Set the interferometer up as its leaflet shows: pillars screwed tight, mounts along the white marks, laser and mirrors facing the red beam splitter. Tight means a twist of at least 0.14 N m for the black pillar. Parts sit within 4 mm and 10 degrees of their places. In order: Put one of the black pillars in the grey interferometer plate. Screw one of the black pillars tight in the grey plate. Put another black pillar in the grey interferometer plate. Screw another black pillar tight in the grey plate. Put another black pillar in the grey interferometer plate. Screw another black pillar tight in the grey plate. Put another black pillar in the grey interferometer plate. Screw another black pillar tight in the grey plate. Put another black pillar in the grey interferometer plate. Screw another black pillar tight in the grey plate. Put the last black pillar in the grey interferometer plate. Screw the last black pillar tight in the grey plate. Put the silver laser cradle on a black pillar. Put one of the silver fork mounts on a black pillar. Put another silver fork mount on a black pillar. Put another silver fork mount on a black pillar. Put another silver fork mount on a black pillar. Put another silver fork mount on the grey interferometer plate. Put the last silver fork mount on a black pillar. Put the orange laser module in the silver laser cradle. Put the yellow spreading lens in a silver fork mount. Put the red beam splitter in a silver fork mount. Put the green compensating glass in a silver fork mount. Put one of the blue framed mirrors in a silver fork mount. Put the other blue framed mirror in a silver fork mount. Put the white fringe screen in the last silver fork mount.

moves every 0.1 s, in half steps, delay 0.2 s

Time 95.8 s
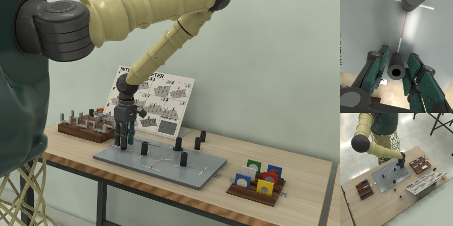C516 R466637616499600500456500410035e534488575

R500498500500396500500
R499498498500396500500
R498498501500396500500
R498500501500398500500e476480515
R500500500499398498500
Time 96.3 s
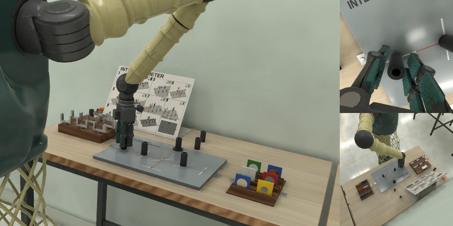C516 R466636616500600500552501414035e527481580

R500500500499396498500
R500498500500402500465e474482516
R498498501500466500500
R500500500500548500500
R500500500500592500500
